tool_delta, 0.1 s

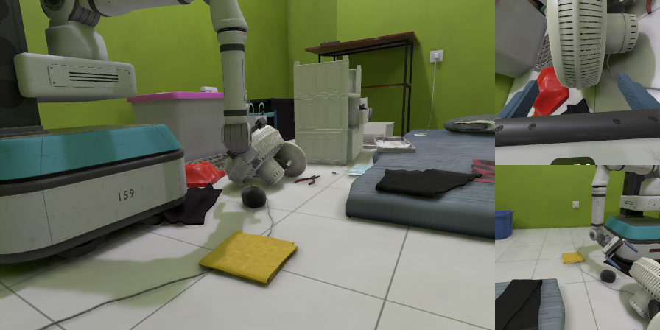R -24 151 991, 3 36 93, 70 66 -28, 110. Camera 309, -1 19 98, 100 5 0

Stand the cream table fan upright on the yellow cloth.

R497502522497503504500
